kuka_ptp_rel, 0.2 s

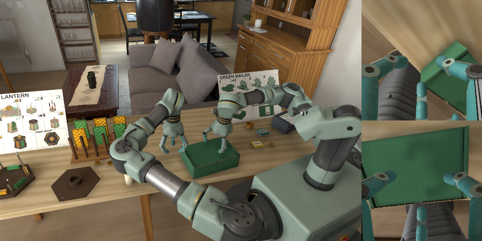R joints 103 16 -91 105 -125 110 4, 483 -19 938, 21 -3 -98, -64 -76 -12, 79, tips 0 -52 148, 40 23 148, -38 22 148. L joints 97 36 -81 95 -128 127 -4, 516 185 952, 0 -1 -100, 94 -34 0, 50, tips 0 33 146, 28 -16 146, -29 -16 146. Torso joints 263. Base. Camera -182 480 1605, 75 -35 -56, -42 -91 1

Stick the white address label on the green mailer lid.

R: PTP_REL {A1 0.80, A2 4.59, A3 0.49, A4 -0.42, A5 3.23, A6 2.07, A7 -0.90}
R: GRIP(99.7)
R: SET_thumb({thumb_x 0.0, thumb_y -3.3, thumb_z -0.3})
R: SET_index({index_x 6.3, index_y 3.3, index_z 0.1})
R: SET_middle({middle_x -7.6, middle_y 4.7, middle_z 0.0})
L: GRIP(50.2)
